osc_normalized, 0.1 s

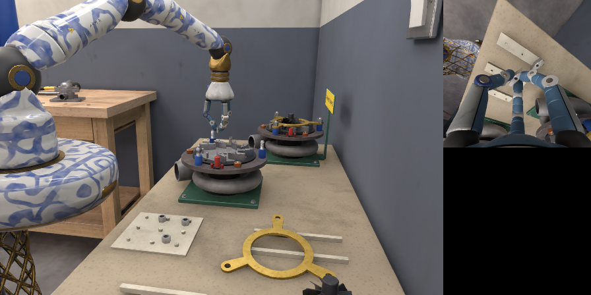R 376 507 67, -1 0 -100, 100 4 -1, 8, tips 0 -13 147, 9 7 145, -8 7 146. Base. Camera 580 -574 317, -17 94 -28, 98 18 1

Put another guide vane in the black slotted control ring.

[0.017, -0.164, 0.071, 0.003, 0.005, -0.075, 1.00, 0.000, 0.000, 0.000, 0.007, -0.007, 0.004, 0.000, 0.000, 0.000, 0.000, 0.000, 0.000]
